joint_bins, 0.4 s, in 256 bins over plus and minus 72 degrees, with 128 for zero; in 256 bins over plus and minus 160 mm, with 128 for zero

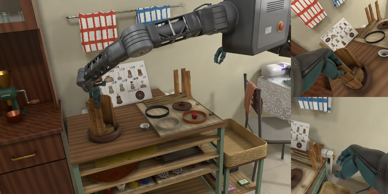R joints -31 31 14 137 28 -63 47, 396 -307 271, 16 39 -91, 92 -39 0, 24, tips 15 28 124, 24 66 125, 6 66 126, -10 41 66. L joints 75 75 -107 66 152 -40 -85, 527 564 225, 9 -5 -99, -79 60 -10, 3, tips 16 -37 124, 24 -55 126, 7 -56 125, -10 -43 56. Torso joints 569. Base. Camera -602 1123 749, 73 -57 -38, -64 -76 -8

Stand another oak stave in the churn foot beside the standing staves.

128 128 128 128 128 128 128 63 128 128 128 128 128 128 128 128 128 128 128 128 120 125 136 124 126 126 128 0 128 128 128 128 128 128 128 128 128 128 128 128 128 128 128 128
